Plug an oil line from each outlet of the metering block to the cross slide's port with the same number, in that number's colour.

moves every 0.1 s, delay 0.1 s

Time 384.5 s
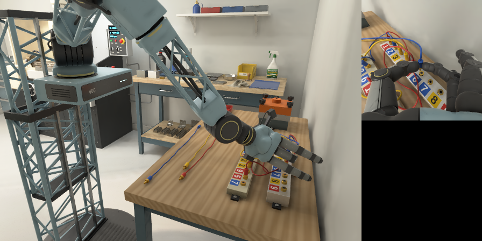C521 R587593422583547529534498406005t500482659i530592677m500510661r470592677e457472386

hold
R499501499500500499500e496506495
R499504498502500497500e494514491
R498506496503500494500
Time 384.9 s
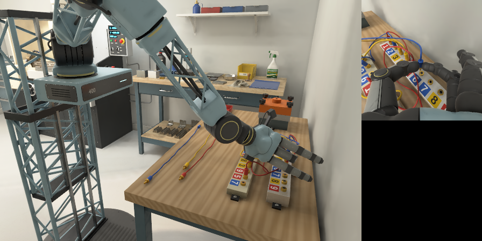C521 R586594422583547529534498406005t500482659i530594677m500510661r470594677e456473385

R499507496504500493500
R499507498504500493500t500510494m500485491r500501500
R499506499502500495500m500486491
R500504499501500497500
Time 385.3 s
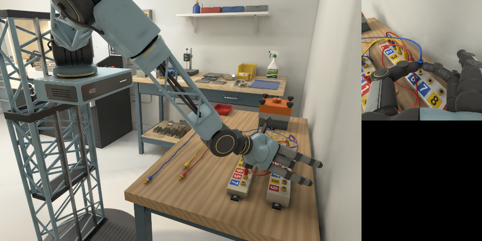C521 R586597420588537531534500406005t500482659i530594677m500510661r470595676e453483380

R500503499t500509494
R500501499
hold
hold
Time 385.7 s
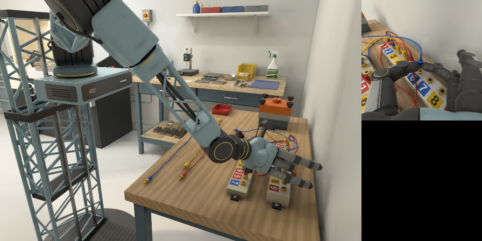C521 R586598420588535532534500406005t500482659i530594677m500510661r470595677e453485380

hold
R500501500
R499503500
R501505500
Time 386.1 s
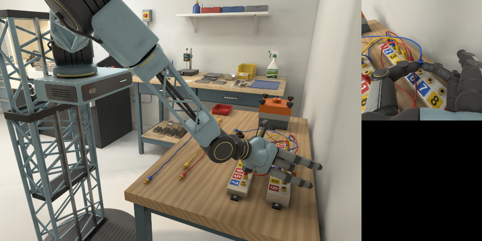C521 R586598420588535532534500406005t500482659i530594677m500510661r470595677e453485380

R502505501
R501505501t500510494m500484491
R500504501
hold
